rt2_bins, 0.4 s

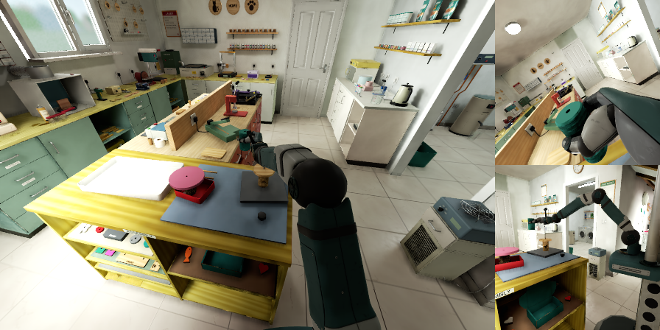R 815 187 1135, 63 73 -25, 76 -65 1, 41, tips 14 19 124, 21 73 125, 4 76 125. Base. Head 0 36. Camera 28 173 1537, 81 0 -59, -1 -100 0

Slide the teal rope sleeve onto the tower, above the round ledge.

0 99 76 166 127 129 112 185 128 128 128 128 128 128 128 128 128 128 128 128 128 128
